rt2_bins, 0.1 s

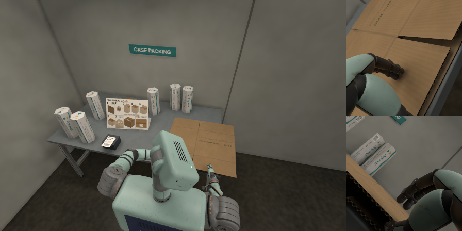R 504 -203 37, 72 17 -67, 65 16 74, 30, tips 13 17 105, 18 60 106, 3 59 105. L 510 17 28, -6 -1 -100, -92 38 5, 81, tips 13 10 103, 18 -89 104, 4 -91 105. Base. Camera -235 -107 1157, 75 18 -64, 24 -97 0

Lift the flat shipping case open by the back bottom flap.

0 129 119 128 128 128 128 174 128 128 128 128 128 128 128 128 128 128 128 128 128 128 128 0 128 128 128 128 128 128 128 128 128 128 128 128
